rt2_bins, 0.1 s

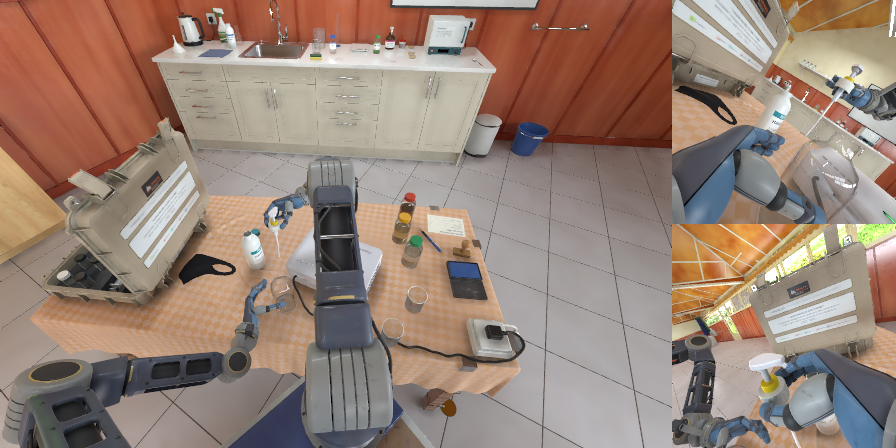R 684 -273 236, -56 76 -32, 81 59 -1, 30, tips 13 18 104, 20 60 106, 5 61 105, -9 36 47. L 578 -172 83, 7 -99 -11, -100 -7 0, 81, tips 13 10 103, 18 -88 104, 3 -90 105, -11 -90 102. Camera 125 -52 829, 54 -44 -72, -63 -77 0

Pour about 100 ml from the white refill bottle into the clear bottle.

0 134 125 117 128 128 128 207 128 128 128 128 129 128 128 128 128 128 128 128 141 137 128 129 128 129 1 128 128 128 128 128 128 128 128 128 128 128 128
